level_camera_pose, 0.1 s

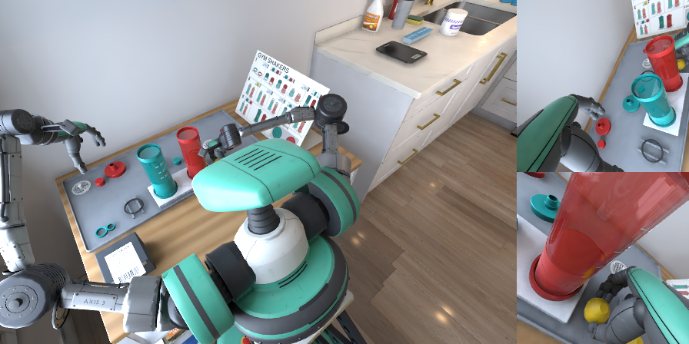R -169 748 709, 1 100 0, -61 0 79, 35, tips 15 21 125, 24 72 126, 6 71 125, -10 40 65, -21 39 59. L -470 505 509, 1 100 1, -4 1 -100, 86, tips 16 4 124, 23 -97 125, 6 -97 125, -10 -40 66, -21 -39 59. Base. Camera 786, -1 75 66, 100 2 0
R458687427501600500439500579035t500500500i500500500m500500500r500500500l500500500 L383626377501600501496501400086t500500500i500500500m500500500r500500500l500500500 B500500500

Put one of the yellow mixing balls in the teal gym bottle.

R458686427501600500439500579019t501516496i499491498m500493498r500500497l501500497 Lr500499500
